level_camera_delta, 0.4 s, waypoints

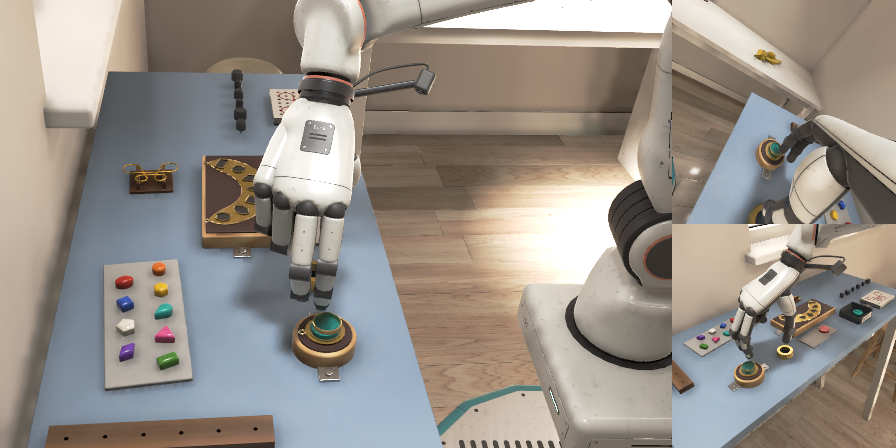R 28 612 783, -1 100 -1, -15 -1 -99, 82, tips 22 15 177, 33 122 178, 9 114 178, -14 57 94, -31 56 84. Base. Camera 684, 4 57 82, 100 -8 0

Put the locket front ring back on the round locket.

R493504547501462499483t499508500i500487500m500494500r500500500l500500500 B500500500
